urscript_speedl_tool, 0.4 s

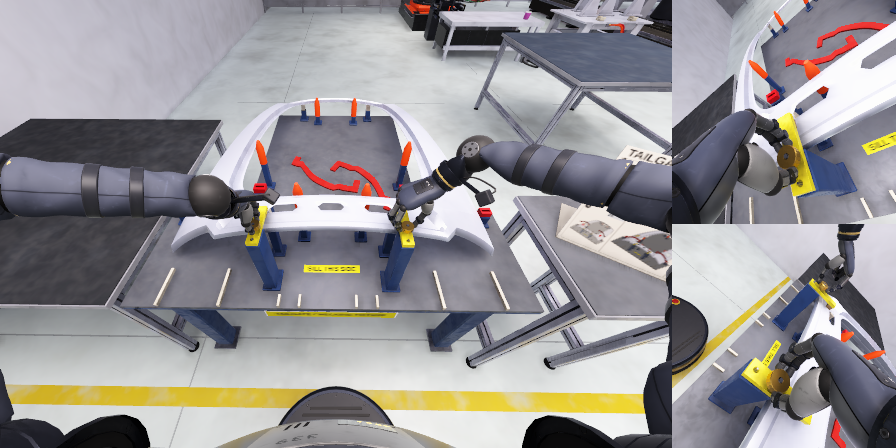R 184 486 403, 1 100 0, -100 1 -9, 24, tips 13 26 124, 23 66 125, 6 64 124, -10 40 60, -21 39 54. L -216 486 406, -1 100 -1, 11 -1 -99, 25, tips 14 -26 124, 23 -67 125, 6 -65 125, -10 -40 60, -21 -40 54. Base. Head 0 50. Camera 774, 0 77 64, 100 0 0

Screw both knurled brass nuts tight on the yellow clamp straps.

speedl(in_tool([0.001, -0.001, 0.001, 0.00, 0.02, 1.32]), a=5) # right
rq_move(229) # right
set_thumb([0.003, 0.002, -0.002]) # right
set_index([0.000, 0.000, 0.000]) # right
set_middle([0.000, 0.000, 0.000]) # right
set_ring([0.000, 0.002, -0.003]) # right
set_little([-0.001, 0.002, -0.004]) # right
speedl(in_tool([0.000, 0.001, 0.000, 0.00, -0.01, 1.32]), a=5) # left
rq_move(227) # left
set_thumb([0.000, 0.000, 0.000]) # left
set_index([0.000, 0.000, 0.000]) # left
set_middle([0.000, 0.000, 0.000]) # left
set_ring([0.000, -0.002, -0.004]) # left
set_little([0.000, 0.000, -0.002]) # left
set_base([0.000, 0.000, -0.002])
set_head([0.00, 0.00])
